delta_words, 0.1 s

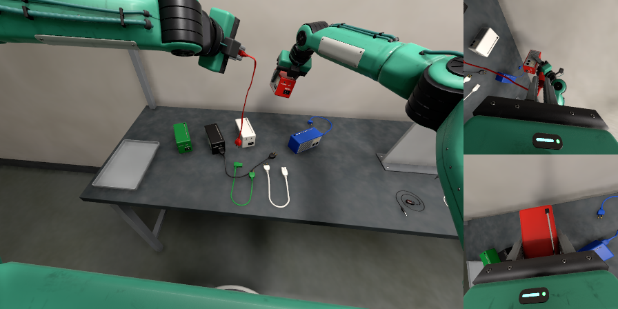R 201 359 728, -19 87 45, 97 22 -3, 60. L 18 183 526, 49 45 74, 33 -89 32, 12. Camera 610, 0 74 67, 100 0 0

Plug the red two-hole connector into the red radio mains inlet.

R right 4 up 55 near 9 tipnear 5 cw 4 tipleft 6 close 10 L right 48 up 5 away 4 tipaway 2 ccw 4 tipleft 6 close 12
